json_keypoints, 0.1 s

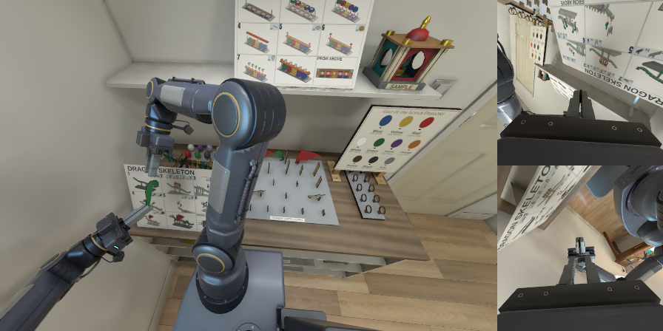R 293 -368 372, 27 57 -78, -78 60 17, 18. L 325 -295 265, -61 -79 3, 78 -60 -17, 3. Base. Head -86 49. Camera -22 -79 761, 5 -65 -76, -100 -7 0
{"right": {"points": [260.8, -436.2, 465.3, 307.7, -379.2, 368.8, 277.8, -356.2, 375.4]}, "left": {"points": [397.9, -199.4, 261.2, 334.0, -301.6, 263.0, 315.9, -287.6, 267.1]}, "base": [0.0, 0.0, 0.000], "head": [-1.499, 0.864]}

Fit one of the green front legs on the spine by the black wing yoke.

{"right": {"points": [261.2, -433.9, 461.7, 308.5, -376.7, 365.4, 278.6, -353.8, 371.9]}, "left": {"points": [397.8, -199.4, 261.2, 332.8, -300.7, 263.2, 316.9, -288.4, 266.8]}, "base": [-0.1, 0.0, 0.000], "head": [-1.497, 0.863]}
